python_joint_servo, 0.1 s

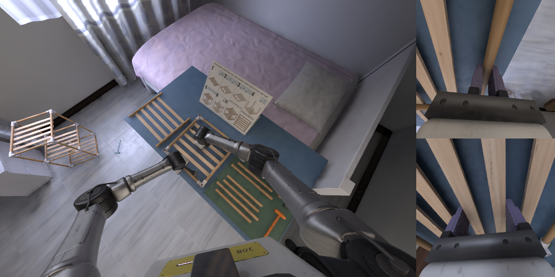R joints 41 6 -74 54 43 -69 12, 502 -31 23, 1 -1 -100, 62 -78 1, 70. L joints 36 28 -84 88 42 -70 -75, 384 118 26, 0 0 -100, -62 78 0, 14. Torso joints 531. Base. Camera 215 -10 875, 36 -6 -93, -17 -98 0
right.servo_j([0.715, 0.104, -1.290, 0.950, 0.755, -1.211, 0.202])
right.gripper.move(0.070)
left.servo_j([0.627, 0.489, -1.463, 1.535, 0.730, -1.223, -1.317])
left.gripper.move(0.014)
torso.move(0.531)
base.move(0.000, 0.000, 0.000)

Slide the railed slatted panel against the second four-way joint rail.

right.servo_j([0.708, 0.093, -1.298, 0.961, 0.737, -1.223, 0.230])
right.gripper.move(0.061)
left.servo_j([0.627, 0.489, -1.464, 1.536, 0.726, -1.223, -1.315])
left.gripper.move(0.000)
